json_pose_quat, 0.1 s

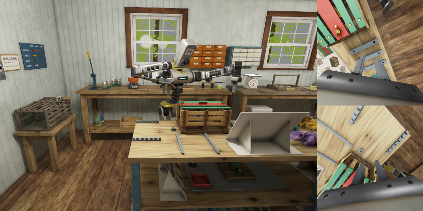R 391 -315 1120, 0 0 -100, -86 -52 0, 30. L 507 265 1121, 0 0 -100, -52 86 0, 30. Base. Camera 1565 -887 1403, -88 38 -28, 40 92 1
{"right": {"position": [0.391, -0.315, 1.120], "rotation": [0.001, 0.871, -0.492, -0.001], "gripper": 0.030}, "left": {"position": [0.507, 0.265, 1.121], "rotation": [0.001, 0.268, -0.964, -0.001], "gripper": 0.030}, "base": [0.000, 0.000, 0.000]}

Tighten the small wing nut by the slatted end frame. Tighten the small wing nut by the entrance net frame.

{"done": true}
